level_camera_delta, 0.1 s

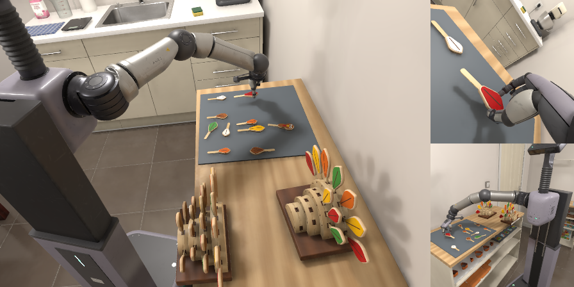R 89 661 1030, 1 100 -1, -2 1 100, 19, tips 13 18 104, 13 61 105, 6 38 53, -9 36 47. Base. Camera 712, -7 67 74, 99 11 0

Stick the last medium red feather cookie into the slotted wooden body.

R501477466496494483485t501511498i501488497m500500500r500500500
